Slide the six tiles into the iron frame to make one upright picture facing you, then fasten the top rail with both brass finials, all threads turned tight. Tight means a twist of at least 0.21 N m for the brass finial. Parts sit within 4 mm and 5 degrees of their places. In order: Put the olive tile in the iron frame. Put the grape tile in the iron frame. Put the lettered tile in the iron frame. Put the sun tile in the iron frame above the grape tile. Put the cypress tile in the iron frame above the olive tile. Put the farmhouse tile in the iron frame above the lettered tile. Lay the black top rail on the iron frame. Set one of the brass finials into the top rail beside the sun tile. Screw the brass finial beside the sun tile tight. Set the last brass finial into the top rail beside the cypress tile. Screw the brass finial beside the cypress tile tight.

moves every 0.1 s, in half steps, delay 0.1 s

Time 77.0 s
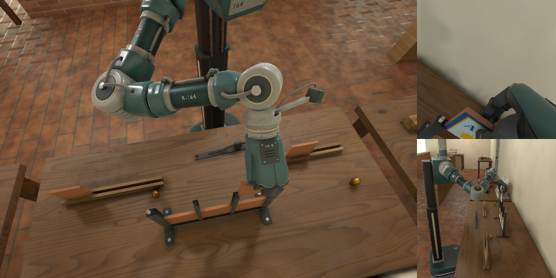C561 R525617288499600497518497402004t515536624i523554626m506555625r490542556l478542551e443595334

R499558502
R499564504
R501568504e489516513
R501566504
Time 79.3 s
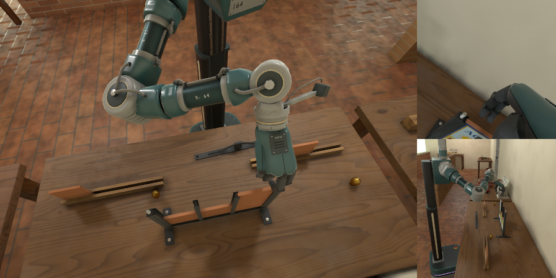C561 R533621297500600498518498402030t515524624i524569626m506569626r490540561l478541555e450599333

R582528585502500500500l500500502e586536498
R580538580r500500502e581538503
R579552574r500500502e578538510
R578560570502500500500r500500502
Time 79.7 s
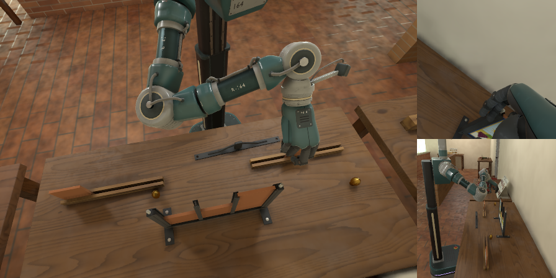C561 R550625313500600498518498402032t515524624i524570626m506570626r490540563l478540559e467605332

R578568568r500500502l501499501
R575570566
R573570567
R570572563502498500500e561532533
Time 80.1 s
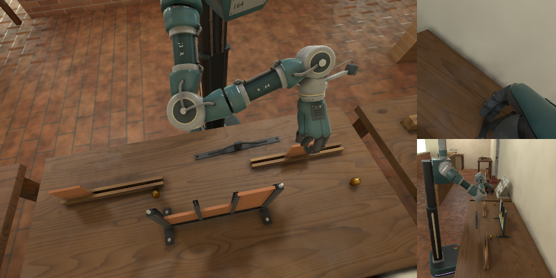C561 R567640328500600499518499402032t515524624i524570626m506570626r490540566l479539560e486616338

R562584555e547530534
R547594540e531532536
R526598525e510532533
R509590510e495528524
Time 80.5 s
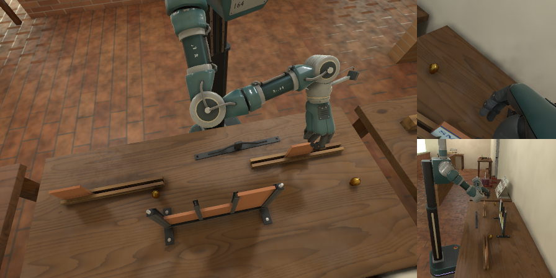C561 R579658338499600500518501402032t515524625i524570626m506570626r490540566l479539560e493622345

R499574504e490520517
R499556502
R500530502
hold
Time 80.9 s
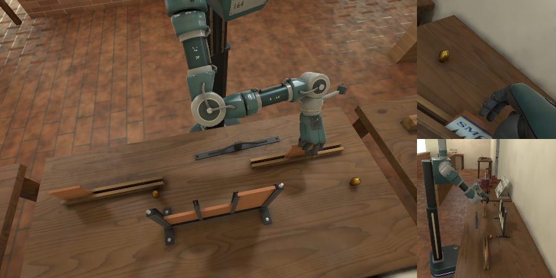C561 R579671338500600501518501402032t515524625i524570626m506570626r490540566l479539560e492625348

R500500502
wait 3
Rt500503500i500495500m500496500
Rt500506500i500493500m500494500
Ri500493500m500494500
